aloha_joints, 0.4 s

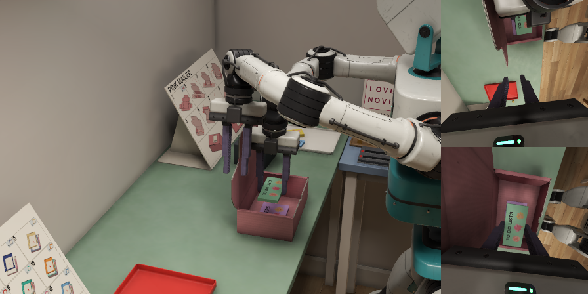R joints 88 12 -90 91 -92 90 -10, 434 3 104, 0 0 -100, -100 2 0, 55. L joints 117 23 -109 84 109 -96 -36, 496 164 236, -1 21 -98, -100 3 2, 33. Torso joints 352. Base. Camera 155 1489 969, 25 -86 -44, -96 -27 -1
[2.036, 0.408, -1.895, 1.463, 1.897, -1.679, -0.630, 0.26, 1.535, 0.213, -1.570, 1.591, -1.608, 1.566, -0.172, 0.43, 0.352, 0.000, 0.000, 0.000]

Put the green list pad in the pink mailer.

[2.037, 0.408, -1.895, 1.464, 1.897, -1.679, -0.629, 0.26, 1.448, 0.210, -1.636, 1.571, -1.693, 1.482, -0.180, 0.41, 0.352, 0.000, 0.000, 0.000]
